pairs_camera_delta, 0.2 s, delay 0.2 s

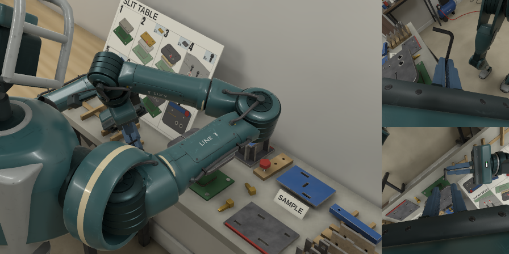R -145 -7 1346, 9 49 87, -41 -77 48, 22. L -136 48 1479, 37 85 -37, -83 48 27, 4. Base. Camera 1070, 0 -78 -62

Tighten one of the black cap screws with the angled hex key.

R: position x=+0 y=+0 z=+0 | L: position x=-8 y=-13 z=-41 rotation rx=-20.4 ry=-16.3 rz=+6.5 grip=-4 | base forward=+0 left=+0 turn_left=+0.0
